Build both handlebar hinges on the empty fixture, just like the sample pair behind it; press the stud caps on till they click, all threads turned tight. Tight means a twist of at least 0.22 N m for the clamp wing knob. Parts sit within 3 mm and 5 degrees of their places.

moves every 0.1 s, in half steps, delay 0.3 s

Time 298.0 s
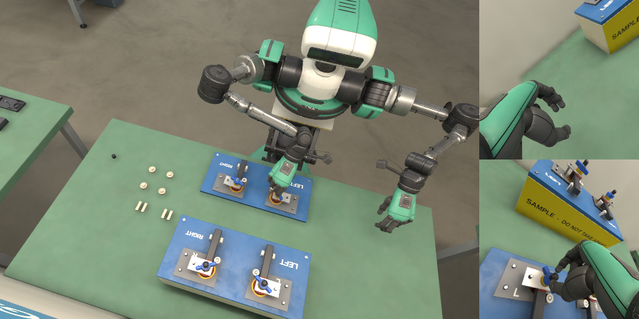C558 R552720358499600499449499414008t516531624i515563625m507545566r490541560l478541554e490655418 L631707329500600500528500596032t515477624i524430626m506430626r490460566l479461560e705667405

R475494471m499500505r500499503l500500502
R481502477i500501500m500500502r500500502
R493504492m500500502l500500502
R500504500m500500502
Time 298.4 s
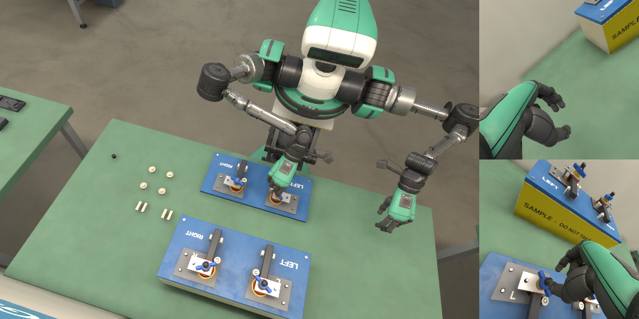C558 R549716355501600501449502414010t515529624i516565625m507543571r490540565l478541556e489654419 L631707329500600500528500596032t515477624i524430626m506430626r490460566l479461560e705667405

Rr500500501l501499502
hold
R500500500
hold
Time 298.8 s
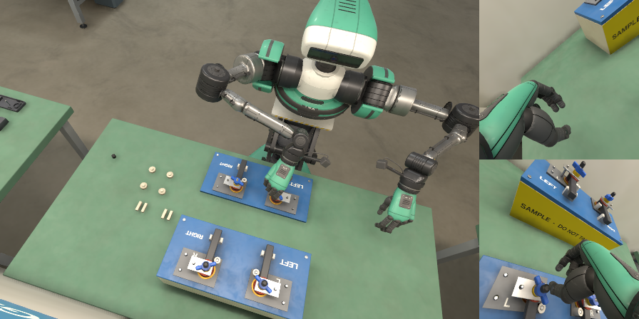C558 R549717354501600501449501414011t515529624i516565625m506543574r490540566l478540559e488655419 L631707329500600500528500596032t515477624i524430626m506430626r490460566l479461560e705667405

R500502500501502502500
R500506500
R500508500
R500510500
R500512500
R498514501
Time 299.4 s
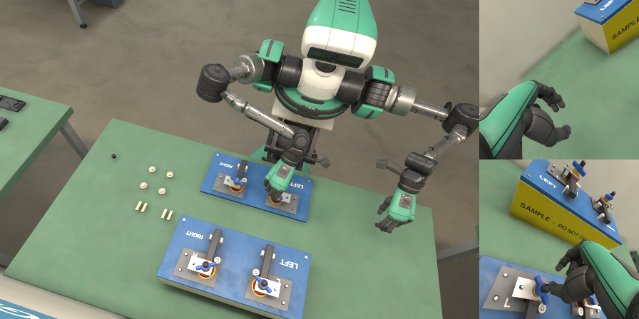C558 R549718354500600502448501415011t515529624i516565625m506543574r490540566l479540559e489655418 L631707329500600500528500596032t515477624i524430626m506430626r490460566l479461560e705667405

R498516501t499498500
R498518501
Rt499498501
hold
